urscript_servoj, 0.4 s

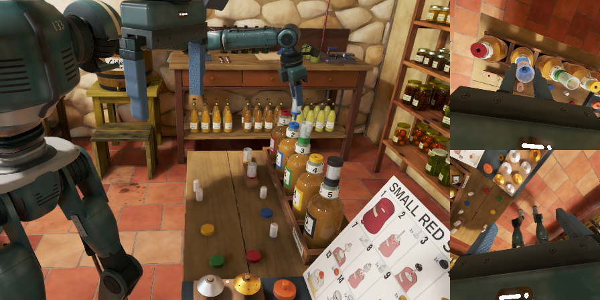R joints 117 13 -97 62 -66 102 -130, 526 -69 508, 0 0 -100, 0 -100 0, 110. L joints 62 72 -50 65 69 -85 29, 481 631 303, 19 18 -97, 65 -76 -2, 30. Torso joints 451. Base. Camera 813 -419 655, -44 77 -45, 86 51 3
servoj([2.0496, 0.2267, -1.6914, 1.0753, -1.1525, 1.7820, -2.2765]) # right
rq_move(0) # right
servoj([1.0848, 1.2590, -0.8804, 1.1401, 1.2016, -1.4889, 0.5110]) # left
rq_move(185) # left
set_torso([0.451])
set_base([0.000, 0.000, 0.0000])

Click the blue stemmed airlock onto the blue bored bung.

servoj([1.0526, 1.2621, -0.8834, 1.1429, 1.2099, -1.4561, 0.5170]) # left
rq_move(207) # left
set_base([0.000, 0.000, 0.0001])
